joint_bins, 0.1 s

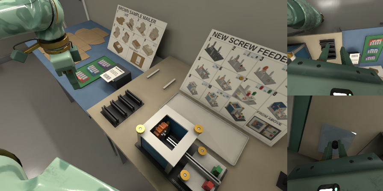R joints 86 48 -104 53 -106 81 -40, 554 -467 872, 0 -1 -100, -36 93 0, 19. L joints 99 83 -84 127 136 -119 -135, 349 369 1061, -1 0 -100, 64 76 0, 35. Torso joints 349. Base. Camera 133 30 1382, 59 26 -76, 39 -92 0

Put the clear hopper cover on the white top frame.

134 131 127 134 126 134 128 0 128 128 128 128 128 128 128 81 128 128 128 128
